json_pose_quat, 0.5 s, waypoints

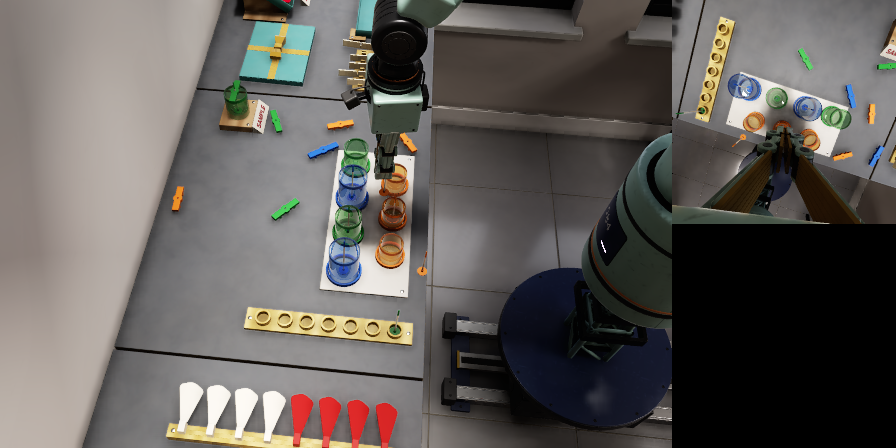R 635 22 1006, 1 1 -100, 18 -98 -1, 1. Base. Camera 650 799 1979, 5 -55 -84, -99 -10 0
{"arm": {"position": [0.635, 0.022, 1.006], "rotation": [0.005, -0.996, -0.088, -0.004], "gripper": 0.001}, "base": [0.000, 0.000, 0.000]}

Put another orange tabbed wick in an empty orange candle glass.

{"arm": {"position": [0.614, -0.065, 0.979], "rotation": [0.002, -0.996, -0.087, 0.001], "gripper": 0.000}}
